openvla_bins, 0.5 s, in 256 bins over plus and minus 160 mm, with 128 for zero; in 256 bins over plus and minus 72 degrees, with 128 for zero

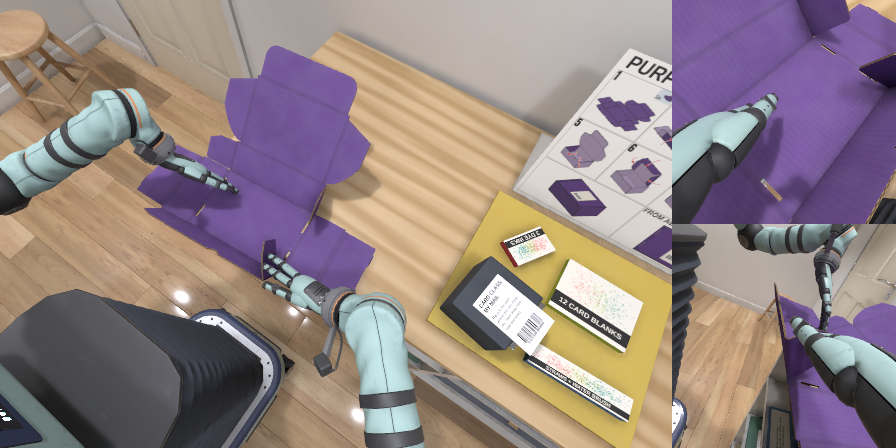R -81 143 590, -40 43 81, -59 -80 13, 25, tips 47 88 62, 22 119 83, 3 130 84. L -278 -35 647, -3 93 37, -69 25 -68, 25, tips 46 -87 63, 23 -120 81, 3 -128 87. Base. Camera 1440, 1 -38 -93

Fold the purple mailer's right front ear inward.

103 131 122 98 114 125 76 128 128 128 128 128 129 128 126 130 128 128 128 128 128 128 30 128 128 128 128 128 128 128 126 128 128 128 128
